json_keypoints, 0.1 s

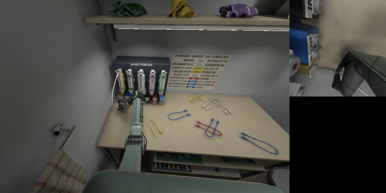R 324 -686 83, 93 -32 -17, -8 30 -95, 0, tips 23 41 130, 25 66 132, 8 54 75, -14 51 67. Base. Head -86 43. Camera 36 -83 758, 5 -73 -68, -100 -7 0
{"arm": {"points": [212.8, -647.4, 103.8, 325.2, -689.0, 92.6, 323.7, -682.9, 73.2], "thumb": [23.4, 40.5, 130.0], "index": [24.6, 65.7, 131.6], "middle": [8.3, 54.2, 75.5], "ring": [-13.6, 51.4, 67.4]}, "base": [0.0, 0.0, 0.000], "head": [-1.498, 0.749]}

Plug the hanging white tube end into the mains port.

{"arm": {"points": [219.5, -665.0, 98.3, 333.4, -699.0, 79.3, 329.2, -696.4, 60.0], "thumb": [27.0, 70.4, 108.5], "index": [31.4, 40.3, 112.0], "middle": [8.3, 53.8, 75.7], "ring": [-13.5, 50.5, 67.9]}, "head": [-1.497, 0.749]}
